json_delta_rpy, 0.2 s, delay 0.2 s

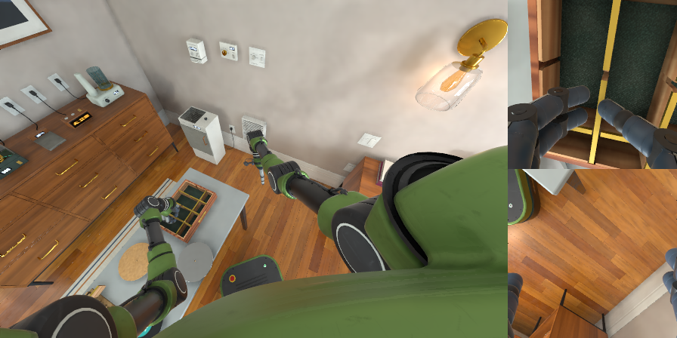R 601 -220 145, 0 0 -100, 100 0 0, 126, tips 0 -75 146, 12 74 147, -12 74 147. L 504 299 94, -13 12 -99, 72 -67 -17, 8, tips 0 14 144, 12 -11 146, -12 -11 146. Base. Camera 102 -22 1010, 51 -17 -84, -32 -95 0

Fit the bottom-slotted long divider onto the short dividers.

{"right": {"position": {"x": -0.4, "y": -0.3, "z": 0.2}}, "left": {"position": {"x": -23.7, "y": 43.6, "z": 7.8}, "rotation": {"roll": 0.2, "pitch": 0.2, "yaw": 10.2}, "grip": 0.09}}
